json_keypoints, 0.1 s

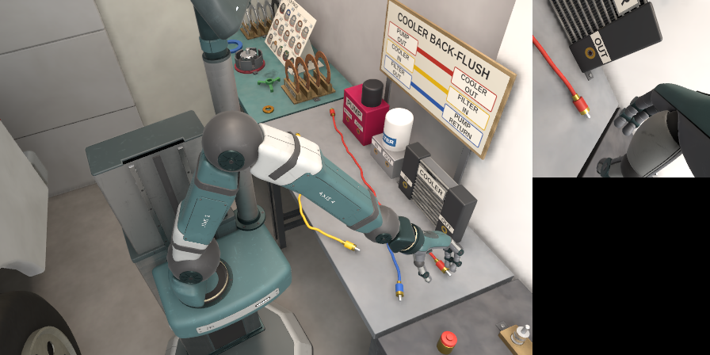R 299 489 851, 40 10 -91, 0 99 11, 45, tips 15 17 124, 21 77 125, 4 76 125. Base. Camera 609 -14 1696, -66 25 -71, 44 89 -10
{"arm": {"points": [250.8, 477.5, 960.5, 298.5, 456.7, 847.6, 298.8, 521.3, 854.5], "thumb": [14.9, 16.7, 124.1], "index": [21.4, 76.9, 125.3], "middle": [3.8, 76.5, 125.4]}, "base": [0.0, 0.0, 0.000]}

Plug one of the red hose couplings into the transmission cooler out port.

{"arm": {"points": [238.9, 491.3, 960.9, 285.8, 471.4, 847.5, 284.5, 536.0, 854.2], "thumb": [15.0, 16.8, 124.1], "index": [21.3, 77.1, 125.6], "middle": [3.8, 77.1, 125.2]}, "base": [0.1, 0.0, 0.000]}
